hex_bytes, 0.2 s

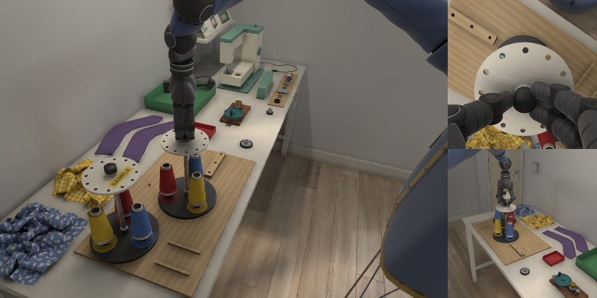R -95 481 753, 0 100 0, 13 0 -99, 17, tips 0 -21 176, 15 19 178, -15 19 178. Base. Camera 1503, 2 58 81, 100 -4 0

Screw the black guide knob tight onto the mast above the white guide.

80C8038027F7803CABFB1800800800800800800800800800800800800
